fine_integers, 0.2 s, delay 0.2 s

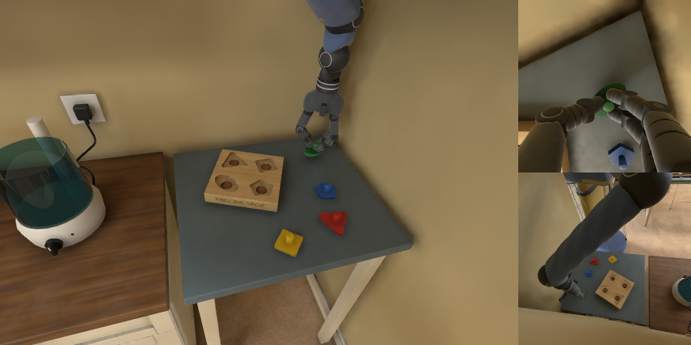R 268 -887 59, 0 -1 -100, -99 15 0, 4, tips 0 -12 176, 15 12 178, -15 16 178. Base. Camera 431 -177 551, 0 -75 -67, -100 -5 5
26838,-88728,5865,20487,-23781,104,374,0,-1245,17600,1517,1186,17787,-1517,1573,17766,0,0,0

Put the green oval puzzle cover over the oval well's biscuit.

31839,-85052,8397,16740,-26555,105,0,0,-242,17168,1517,457,17462,-1517,704,17472,-1,-2,-4
